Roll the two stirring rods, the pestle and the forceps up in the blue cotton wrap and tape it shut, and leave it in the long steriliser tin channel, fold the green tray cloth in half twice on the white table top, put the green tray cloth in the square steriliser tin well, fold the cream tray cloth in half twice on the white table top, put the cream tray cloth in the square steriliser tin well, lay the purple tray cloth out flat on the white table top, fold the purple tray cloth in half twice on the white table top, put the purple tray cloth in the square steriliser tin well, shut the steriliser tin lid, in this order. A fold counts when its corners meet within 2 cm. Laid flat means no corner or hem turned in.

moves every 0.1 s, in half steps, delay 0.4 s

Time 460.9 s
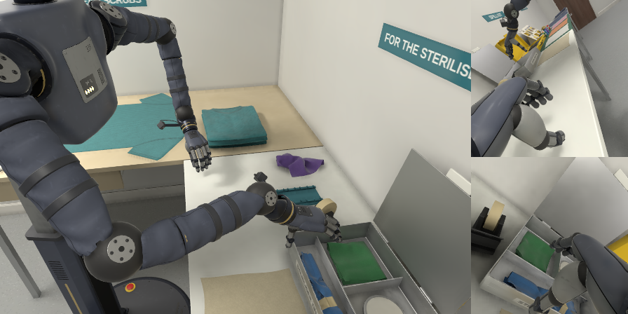C534 R546654391520598503596479517096t515488623i521606624m504606625r488607622l472604602e449599336 L459671495514594469461534586057t515489625i521417625m504417626r487417622l472414609e430562557

R486500497500502502500 L500498502500498502500t500495500i500505500m500505500r500505500l500504500
R467504493498502504500 L498498504502494502500
R445508490499502508500 L499498506504492502500i500505500m500505500r500505500l500504500
R428508487499504510500 L497498506504492502500t500496500i500504500m500504500r500504500l500504500
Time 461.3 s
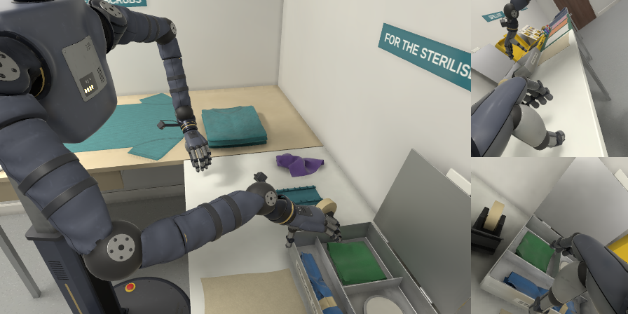C534 R546654391520598503596479517096t515488623i521606624m504606625r488607622l472604602e449599336 L459671495514594469461534586057t515489625i521417625m504417626r487417622l472414609e430562557

R416512485499504512500 L497496506504490502500i500502500m500501500
R412516483497504514500e458504462 L497496510504488504500t500493499i500504499m500502499
R416526485497504514500e460504468 L497496514507484505500t500499500i500501500m500501500
R424538488499504512500e460508478 L497498514507480505500t500495500i500503500m500503500
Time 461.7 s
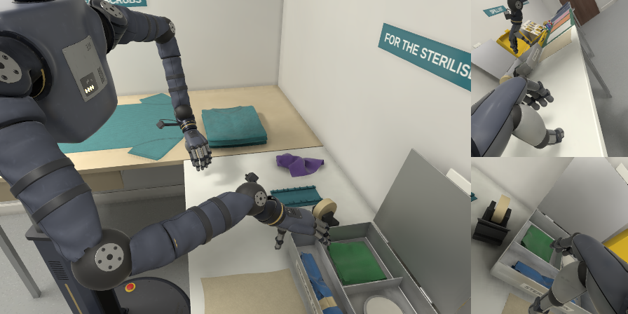C534 R536655389516599502597484515096t515488623i521606624m504606625r488607622l472604602e445600333 L459671496514595472457532584047t515485625i521422625m504422626r487422622l472419609e429561557

R439548490499504508500e465512488 L498498516507478505500t500502500i500499500m500501500
R455554493499502506500 L498496516509476505500i500499500
R463558494 L498498518509476505500m500499500
R467558493500502502500 L498498518507476505500
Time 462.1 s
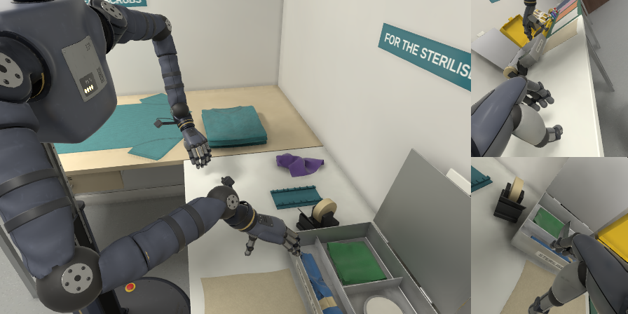C534 R517660386507600501599493512096t515488623i521606624m504606625r488607622l472604602e436602325 L458670499514596477447527580040t515480624i521425625m504424625r487424622l472422609e426559559

R474554497500502502500 L499498514507478505500
R484544498500500502500 L499498510504484504500
R492536497 L499500506502488504500
R498528498 L501500506502492504500
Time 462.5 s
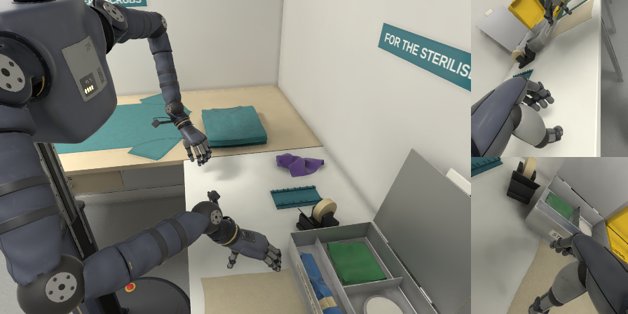C534 R507672384503600500599497511096t515488623i521606624m504606625r488607622l472604602e428605324 L458670503513598485432520571042t515482624i521425625m504425625r487424622l472422609e421557560

R500522502 L500500504502494502500
R500518500 L500500502502496502500
R500512500 L498500500
L498498500500498500500
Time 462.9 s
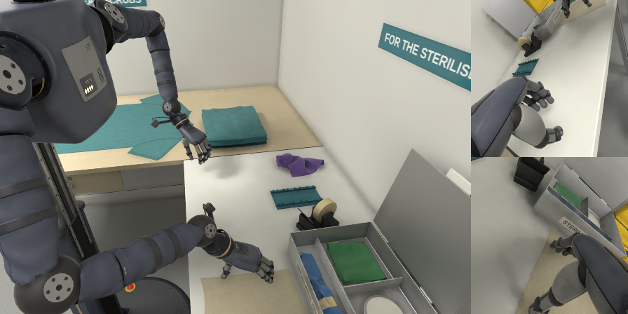C534 R504682384502600500599498510096t515488623i521606624m504606625r488607622l472604602e425608326 L457670505512599490424515563042t515482624i521425625m504425625r487424622l472422609e419556560

hold
L500500500
Re504496498
Rt501501500e515488490
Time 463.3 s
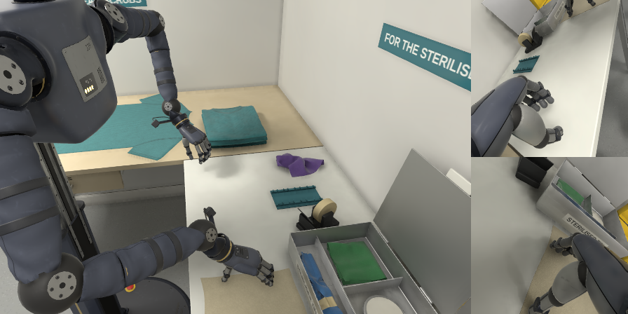C534 R504685384502600500599498510096t515487623i521606624m504606625r488607622l472604602e425609328 L457670506511599491422514561042t515482624i521425625m504425625r487424622l472422609e419556560

Re525482485
Re529478485
Re531476487
R498502502m501500501e527480491
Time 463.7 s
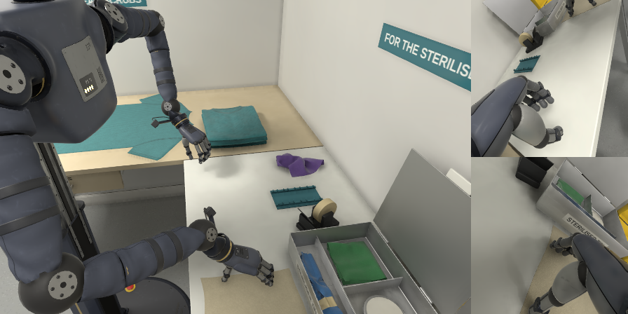C534 R504685384502600501599498510096t514487623i521606624m504606625r488607622l472604602e425609327 L457670506511599491422514560042t515482624i521425625m504425625r487424622l472422609e419556561

R496502517t501502501e517494504
R493502531
R489502545500498500500
R487502554m500499500
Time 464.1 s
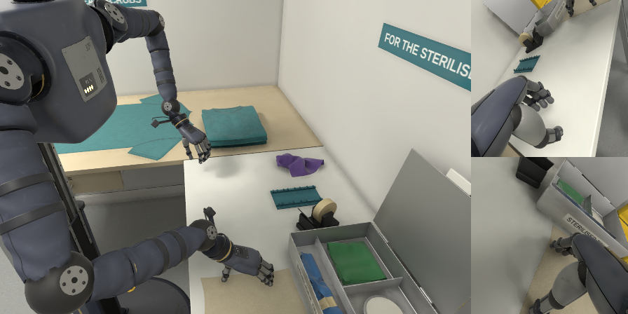C534 R504685384502600500599498510096t515487622i521606624m504607625r488607622l472604602e431604324 L457670506511599491422514561042t515482624i521425625m504425625r487424622l472422609e419556561

R486504562t502502500m500499500
R485504570
R483502572500498500500m500499500e511518547
R485502572t502502500
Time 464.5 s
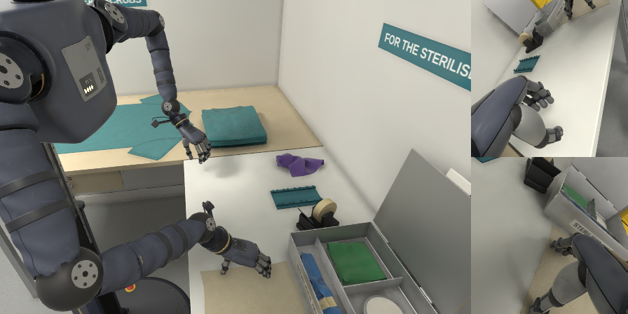C534 R502685391502600500599498511096t515488623i521606624m504607626r488607622l472604602e433605327 L457670506511599491422514561042t515482624i521425625m504425625r487424622l472422609e419556561

R485502572t501502500
R486502574t501502501m500499500
R485502572
R483502572500498500500e512508555
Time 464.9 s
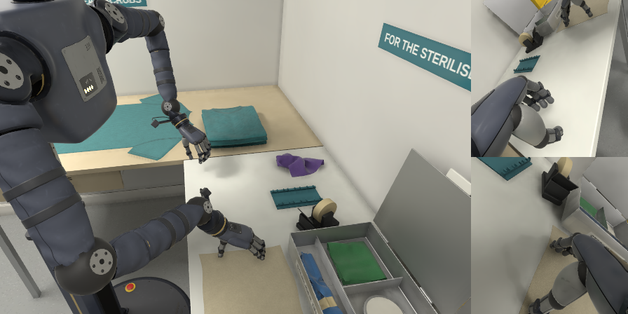C534 R500685406502600500599498512096t516489623i521606624m504607625r488607622l472604602e435609336 L457670506511599491422514561042t515482624i521425625m504425625r487424622l472422609e419556561

R485502572t501502500e520504554
R487504572e512506559
R485502572e504506562
R483502572500498500500
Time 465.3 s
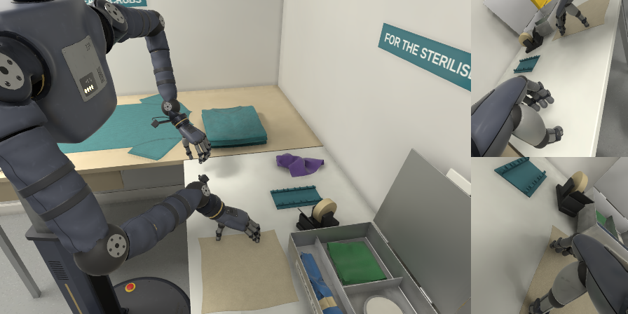C534 R497685422502600500599498512096t515490623i521606624m504606625r488607622l472604602e436613348 L457670506511599491422514561042t515482624i521425625m504425625r487424622l472422609e419556561

R485502572
R485502570m501500500e503498564
R485502568t502501500e515488563
R488502564e514488559
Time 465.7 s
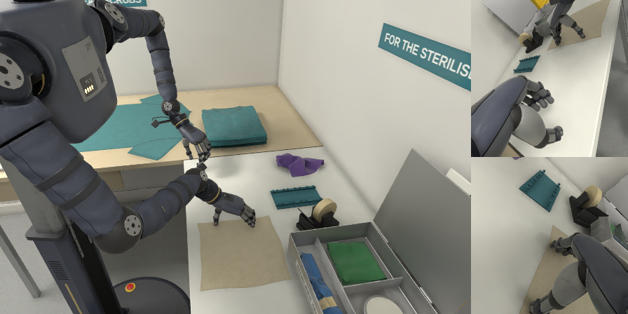C534 R494685438502600500599498513096t515492623i521606624m504606625r488607622l472604602e439614360 L457670506511599491422514561042t515482624i521425625m504425625r487424622l472422609e419556561

R493502549t502501501e505492548
R493502531t501500500
R495502515m500499500
Rt501501501
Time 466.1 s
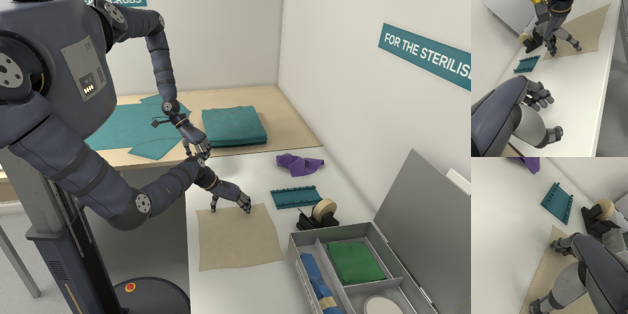C534 R491685453502600500599498514096t516492623i521606624m504607625r488607622l472604602e440613374 L457670506511599491422514561042t515482624i521425625m504425625r487424622l472422609e419556560

Rt501502501
Rm499499501
Rt501500500
hold
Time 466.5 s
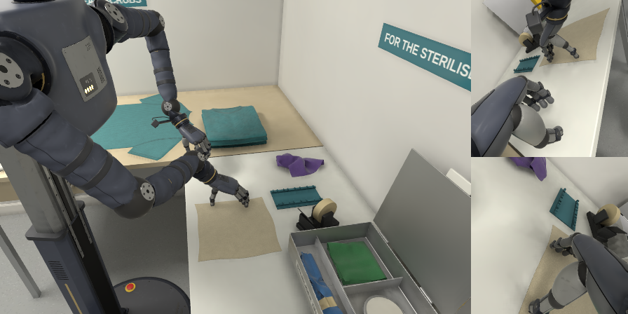C534 R490685459502600500599498514096t516491623i521606624m504607625r488607622l472604602e441612382 L457670506511599491422514561042t515482624i521425625m504425625r487424622l472422609e419556561

Rm500500499
Rt500501500m500500499
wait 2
Rm500500501
Rt499500500
hold
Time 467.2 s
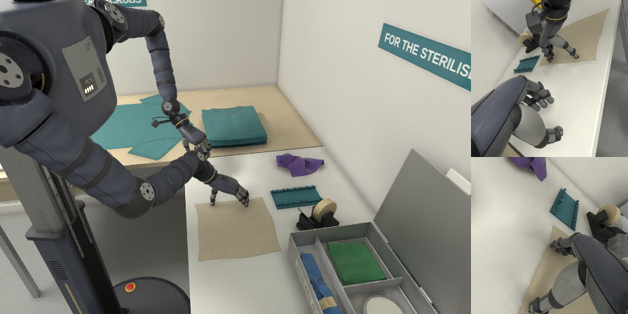C534 R490685459502600500599498514096t516492623i521606624m504606625r488607622l472604602e441612382 L457670506511599491422514561042t515482624i521425625m504425625r487424622l472422609e419556561

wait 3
R502488496t499513503i500495501m500494500r500494500l500496502
R499474492500498500500t499518502i500488501m500488500r500488500l500491505
R489468475500496502500t500515501i500487501r500488500
R477470452500496502500i500488500m500489500r500488500l500494503
R467476431498496502500t500506499i500489500m500488500r500488500l501492503
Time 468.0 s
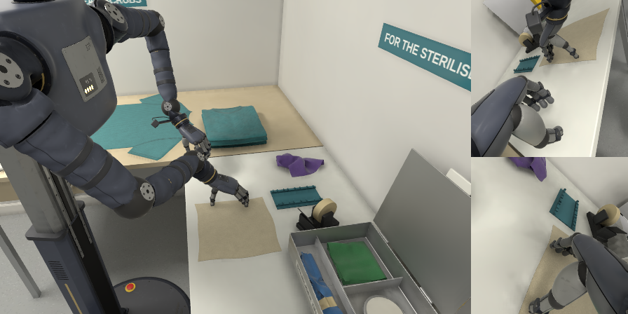C534 R490684459502600500599498514096t516492623i521606624m504606626r488606622l472604602e441612382 L457670506511599491422514561042t515482624i521425625m504425625r487424622l472422609e419556561

R460480420498494504500t500501500i500489500m500488500r500488500l501490502e492504406
R457482416498492504500t500503500i500496500m500490500r500495500l500489502e492496402
R459484416498492504500t500503500i500495500m500495500r500495500l500494500e488492403
R459486416498492504500t500502500m500497500l500496500e482488405
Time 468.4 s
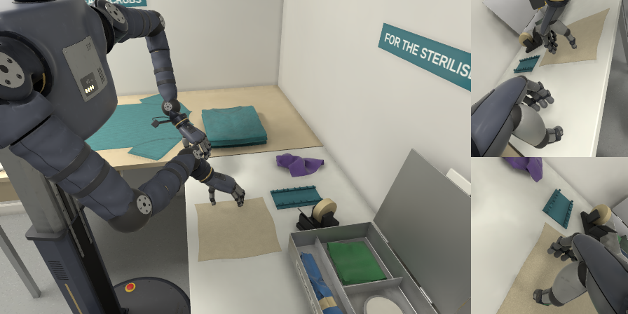C534 R486678452501600500599499516067t515509625i521590626m504592626r488591622l472595607e441613373 L457670506511599491422514561042t515482624i521425625m504425625r487424622l472422609e419556561

R463490413500492504500t500502500e480482408
R473498414500490504500t500503500m500498500l500499500
R483504415500490502500t500501500m500499500
R488508421500492500500
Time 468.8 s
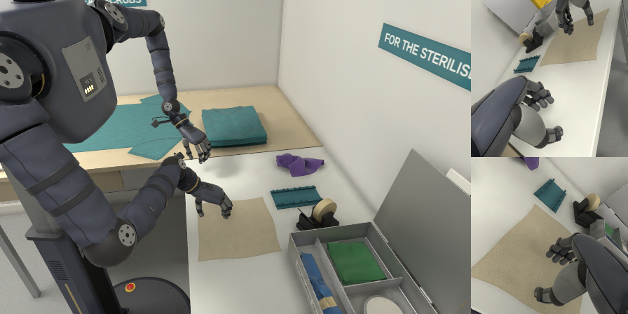C534 R477674434499600499598502522053t515513625i521581626m504580626r488582622l473583609e438613352 L457670506511599491422514561042t515482624i521425625m504425625r487424622l472422609e419556561

R491508429498492500500
R492506446e491474453
R495504466500496500500
R498502484
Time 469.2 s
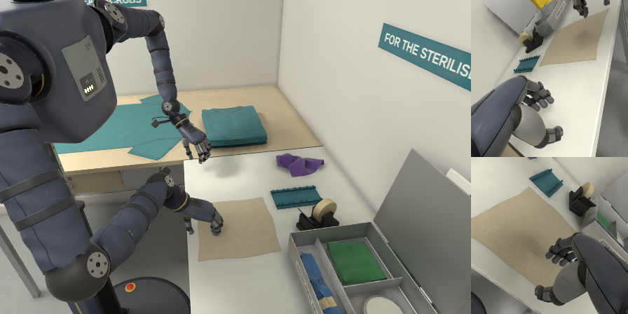C534 R471674415497600499596503528050t515514625i521579626m504579626r488580622l473582609e433608332 L457670506511599491422514561042t515482624i521425625m504425625r487424622l472422609e419556561

hold
hold
L500500498
L497502488498504502500
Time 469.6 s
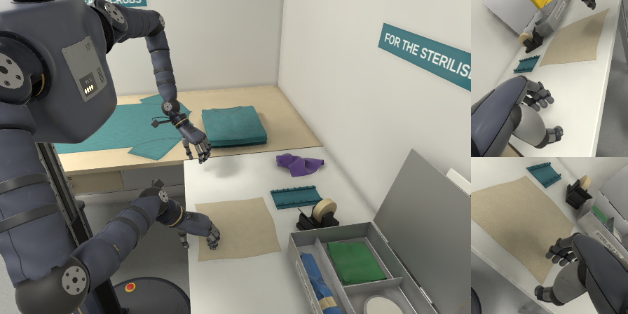C534 R469675404497600499595503532050t515514625i521579626m504579626r488580622l473582609e430603322 L457670506511599491422514561042t515482624i521425625m504425625r487424622l472422609e419556561

L489502471493508509500
L479504452489510513500
L469504437486514518500
L460506426484520524500
L451506417485522528500e511532491
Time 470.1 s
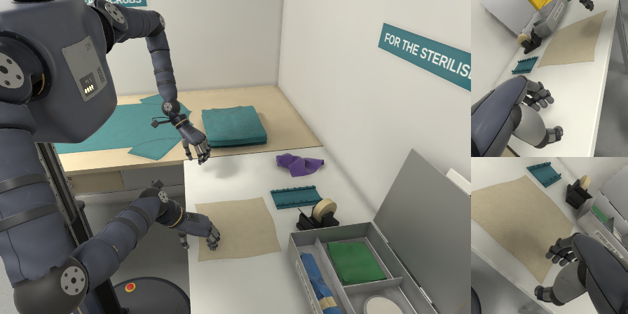C534 R469675405497600499595503532050t515514625i521579626m504579626r488580622l473582609e430602321 L456670504509599490423513562042t515482624i521425625m504425625r487424622l472422609e419556560

L443506415489524531500e509540487
R500500498 L437506420495524533500e513542487
L440506426501522532500e514544482
L445508435509518529500e512548479
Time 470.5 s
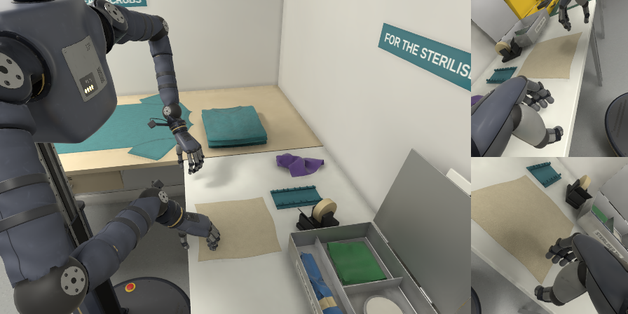C534 R469675405497600499595503532050t515514625i521579626m504579626r488580622l473582609e430602321 L448671489492597479429509570042t515482624i521425625m504425625r487424622l472422609e422560559

L458512446516514522500e510550477
L473514455524506516500e504552476
L494516462529496509500e501554472
L515512466530486499500e499554468
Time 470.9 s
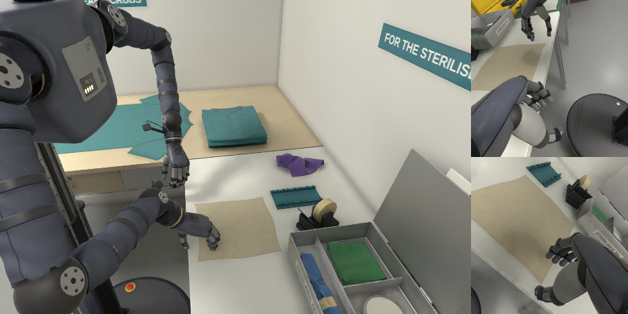C534 R469675404497600499595503532050t515514625i521579626m504579626r488580622l473582609e430602321 L434673472465592482442494581042t515482624i521425625m504425625r487424622l472422609e425569556

L533508468531476491500e495552468
L547502471528466483500e491550469
L560494476524458477500
L566484481519452474500
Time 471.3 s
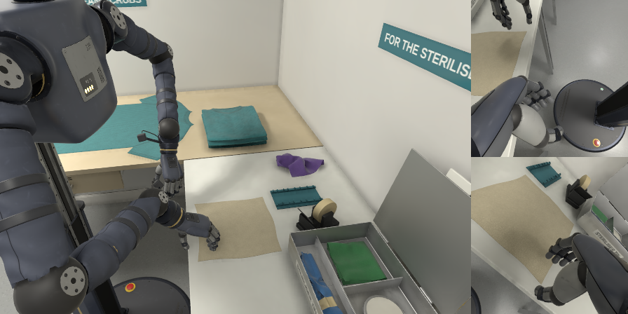C534 R469675404497600499595503532050t515514625i521579626m504579626r488580622l473582609e430602321 L429676464455589499445473579042t515482624i521425625m504425625r487424622l472422609e426581550

L569478485515448470500
L565472489509448471500e485536471
L560468496505452473500e489528475
L552468501502456476500e488524477
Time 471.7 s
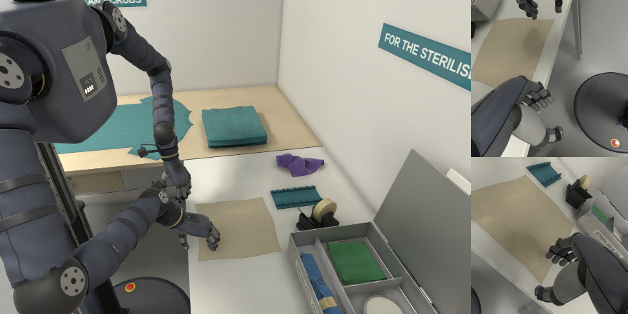C534 R469675404497600499595503532050t515514625i521579626m504579626r488580622l473582609e430602321 L441676458467594506422469554042t515482624i521425625m504425625r487424622l472422609e424592543

L540474502500462478500e488520481
L528478503500472482500
L518484502499482490500
L508492501500490496500
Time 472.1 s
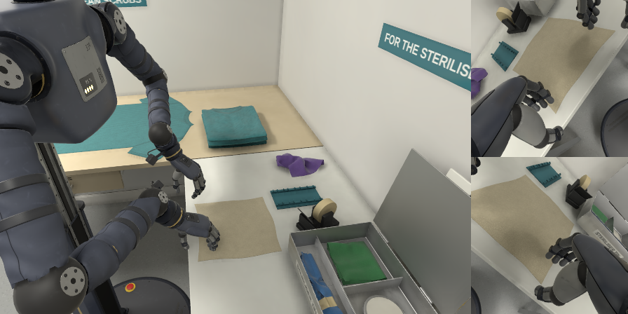C534 R469675404497600499595503532050t515514625i521579626m504579626r488580622l473582609e430602321 L456669456485599503403485518042t515482624i521425625m504425625r487424622l472422609e420600537

hold
L500500500
hold
hold
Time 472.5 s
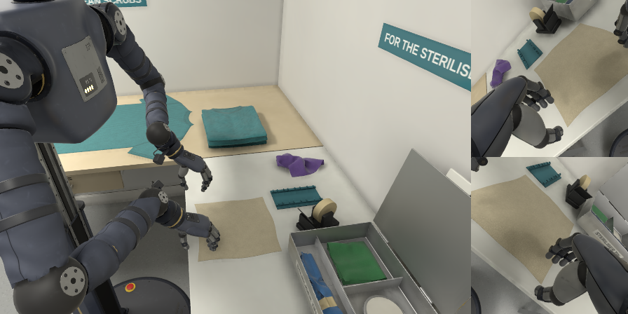C534 R469675404497600499595503532050t515514625i521579626m504579626r488580622l473582609e430602321 L462665456496600500400496499042t515482624i521425625m504425625r487424622l472422609e418603534

R500504500 L500514500t500504500i500496500m500496500r500496500l500497500
R500508500 L500526500
R500512500 L500536500
R500512500 L500542500500502498500
R500514500 L498544500
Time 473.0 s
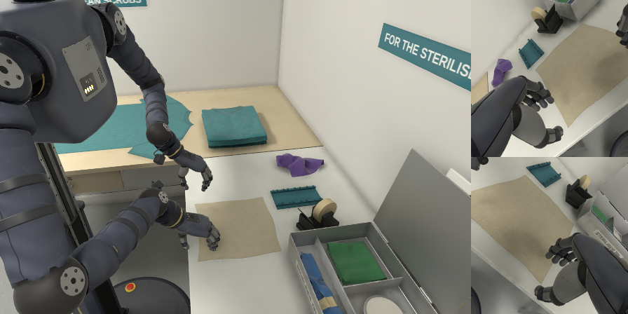C534 R469675404497600499595503532050t515514625i521579626m504579626r488580622l473582609e430602321 L462665456496600500400496498042t515482624i521425625m504425625r487424622l472422609e418603533

R500514500 L498542502
R500514500 L500534500
R500516500 L500526500
R498518500 L500520500
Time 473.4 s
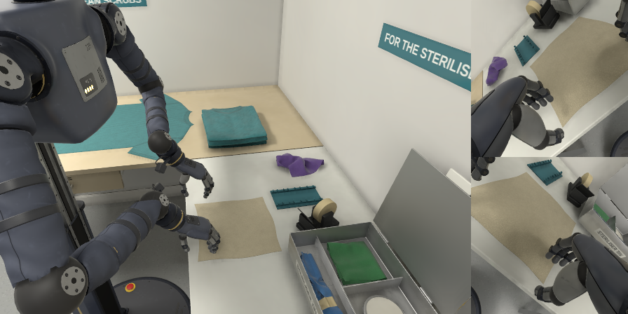C534 R470678404497600499595503532050t515514625i521579626m504579626r488580622l473582609e429603322 L462674456497600500400497499050t515485624i521421625m504421625r487421622l472419610e417605532

R500518500 L500518500e504502498
R500514500 L500518500e506502497
R500512500 L500516500
R500508500 L500508500
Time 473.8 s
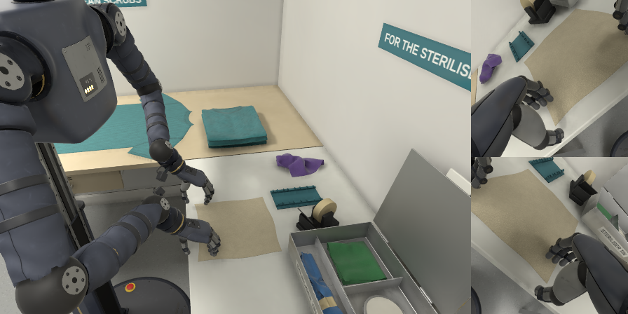C534 R470681404497600499595503532050t515514625i521579626m504579626r488580622l473582609e429604323 L462681456497600500400497499050t515485624i521421625m504421625r487421622l472419610e416606530

Rm500501500
hold
hold
R490502499 L490502499
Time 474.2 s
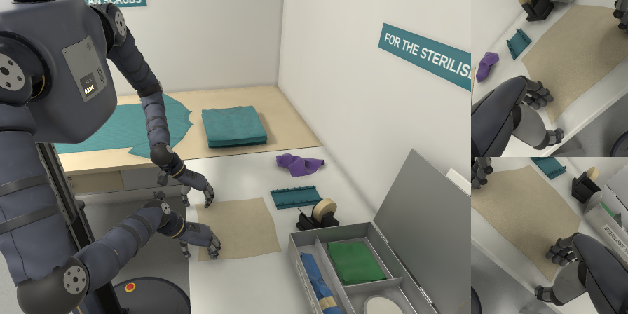C534 R470684404497600499595503532050t515514625i521579626m504578625r488580622l473582609e428605324 L462684456497600500400497499049t515485624i521421625m504421625r487421622l472419610e416607529

R481502496 L478502496
R475502495 L471502495
R473502495 L467502495i500500501m500499501
R473502495e493498493 L467502495
R473502495 L469502493
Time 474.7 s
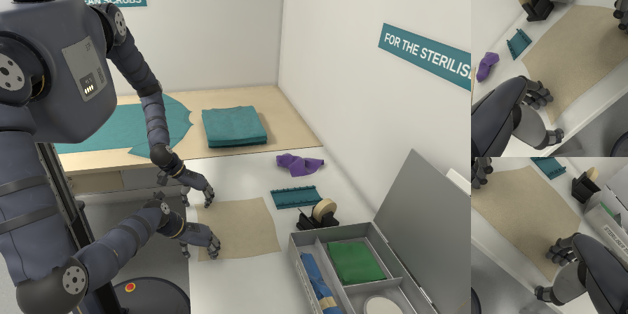C534 R469684404498600499595503532050t515514625i521579626m504579625r488580622l473582609e428605324 L462684456497600500400497499050t515485624i521421625m504421625r487420622l472419610e416607529

R475502495 L471504493
R473502495 L469504495
R475502495 L470504497m500501500
R479502496 L474504497i500502499
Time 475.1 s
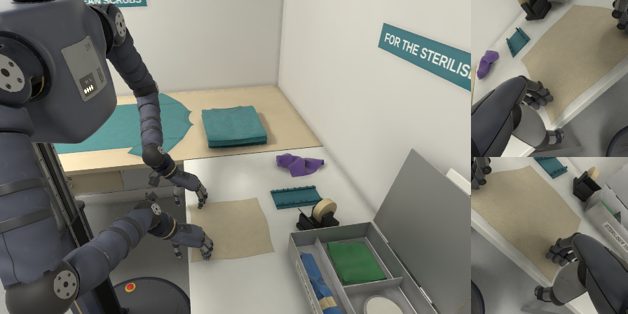C534 R463684403498600499595503532051t515514625i521579626m504580625r488580622l473582609e425605322 L455684455498600500400498499051t515486624i521420626m504420626r487420622l472419610e412608529

R488502497 L484504498
Rm501500500
hold
hold
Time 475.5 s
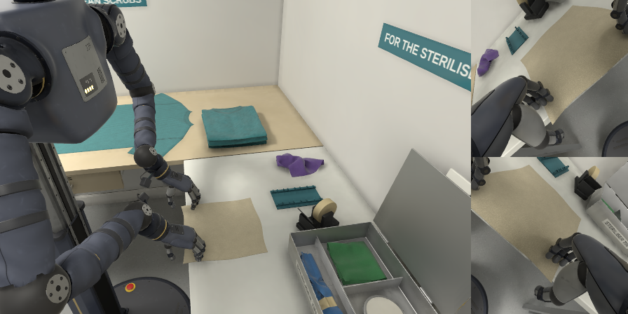C534 R458684402498600499595503532051t515514625i521579626m504580625r488580622l473582609e422605320 L450684454498600500400498499051t515486624i521420626m504420626r487420622l472419610e409608529

hold
hold
R500498500502500498500 L498498500500500498500
R500494500501500494500m499499501 L498496500499500494500i500499500
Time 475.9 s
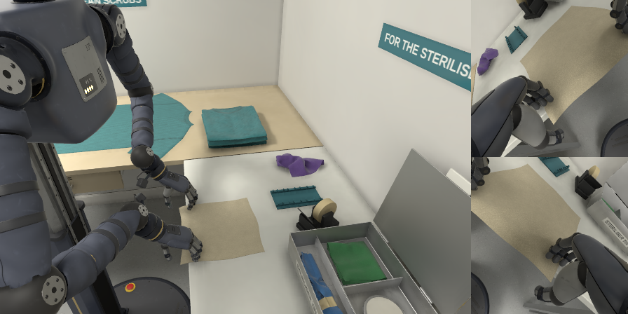C534 R457684402498600499595503532051t515514625i521579626m504580625r488580622l473582609e421605320 L448684454498600500400498499050t515486624i521422625m504421625r487420622l472419610e408608529

R502496500503500490500 L498498500499500488500
R500502500507500485500m499500500 L498502500500500484500e494502497
R500504500506500483500 L498504500500500484500
R500504498506500483500 L500504500500500482500
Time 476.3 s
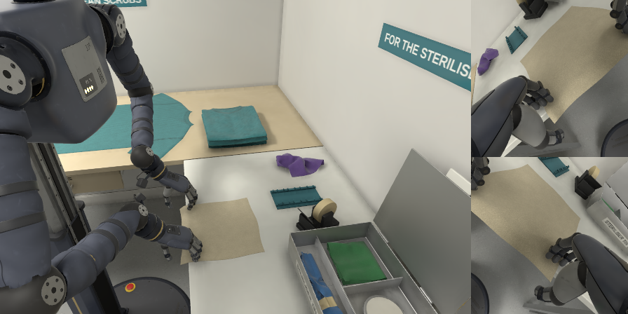C534 R456684402498600499595502532051t515514625i521579626m505580625r488580622l473582609e421605320 L448684454498600500400498499050t515486624i521422625m504421625r487420622l472419610e408608529

R500506498506500483500 L500504500500500482500
R498506500506500483500 L500504500500500482500
R498504500506500483500 L500504498500498482500
R498504500506500483500 L498506498500498482500
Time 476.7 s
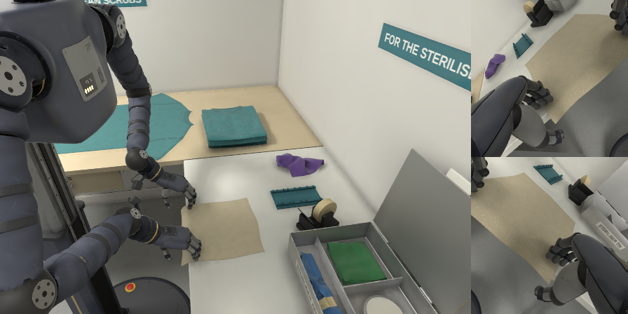C534 R457684402508600503594491532050t515514625i521579626m504579626r488580622l473582609e417606319 L448684454509600500400509499050t515486624i521421625m504421626r487420622l472419610e406609528

R500506500504502483500 L498506500500500482500
R500506500506500483500 L500504500500500484500
R500506500506500483500e490504505 L500504500500500484500
R498506498506500483500 L498506500502500482500
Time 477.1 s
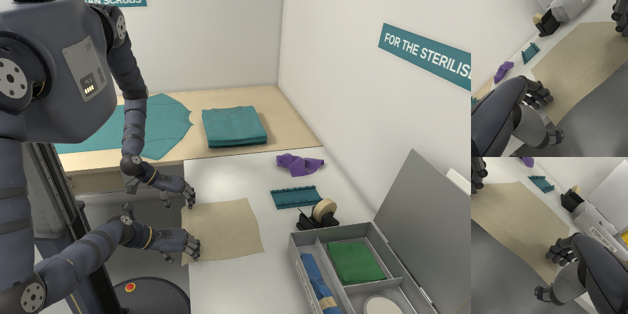C534 R457685402521597507592478532051t515514625i521579626m504580625r488580622l473582609e412607319 L448685454523597500403523498050t515486624i521421625m504421626r487420622l472419610e403610526

R498506500506500483500 L498508500502500482500
R496506500506500483500 L498506500500500482500
R498506498504500483500 L496506500500500482500
R498506498504500483500 L496506500500500482500
